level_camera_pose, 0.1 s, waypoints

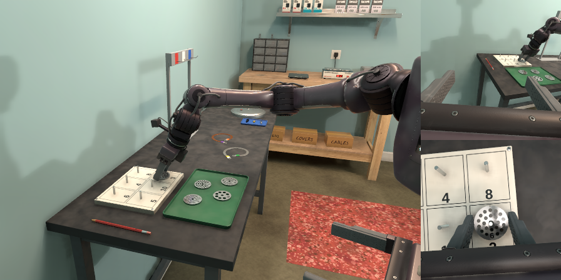R -154 464 903, -42 90 12, 27 0 96, 53. L 170 303 345, -80 7 59, 59 -6 80, 110. Camera 495, 1 36 93, 100 -2 0
R462616476458590512527500596053 L542576336420507559559494580110

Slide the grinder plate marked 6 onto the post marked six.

R462610476457590512526500597043 L543576336420507559559494580110
